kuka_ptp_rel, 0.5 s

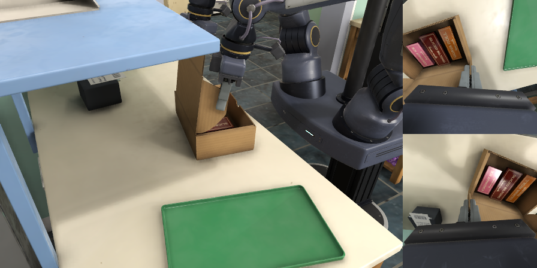R joints -25 23 -5 88 -22 66 11, 500 -124 161, 21 1 -98, -28 96 -5, 2. L joints -18 26 0 82 -21 67 -4, 530 129 160, 20 -6 -98, 46 89 4, 2. Torso joints 368. Base. Camera 830 719 542, -32 -75 -58, -92 40 -1

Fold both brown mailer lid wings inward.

R: PTP_REL {A1 -10.41, A2 -2.34, A3 -5.61, A4 9.59, A5 -7.88, A6 -9.65, A7 34.54}
R: GRIP(0.3)
L: PTP_REL {A1 -7.78, A2 -5.01, A3 -5.32, A4 12.22, A5 -5.10, A6 -13.09, A7 29.15}
L: GRIP(0.3)
